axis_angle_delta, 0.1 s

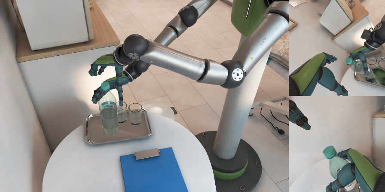R 729 217 192, 29 81 -52, 94 -33 0, 96, tips 15 -12 123, 21 107 124, 4 107 125, -13 107 122, -28 104 102. L 712 275 344, 22 0 -98, -62 77 -14, 96, tips 15 12 123, 21 -104 125, 4 -106 126, -12 -107 122, -27 -101 104. Camera 674 1051 896, -9 -77 -64, -99 13 -1

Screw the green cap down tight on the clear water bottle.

right position: 0.0 -0.4 0.4; thumb: 0.0 -0.1 0.0; index: 0.0 0.0 0.0; middle: 0.0 0.0 0.0; ring: 0.0 -0.1 0.0; little: 0.0 0.0 0.0
left position: -0.8 3.0 0.1; rotation: -0.04 -0.48 0.88 8.6; thumb: 0.0 0.0 0.0; index: 0.0 -0.2 0.0; middle: 0.0 0.0 0.0; ring: 0.0 0.0 0.0; little: -0.1 -0.3 -0.2
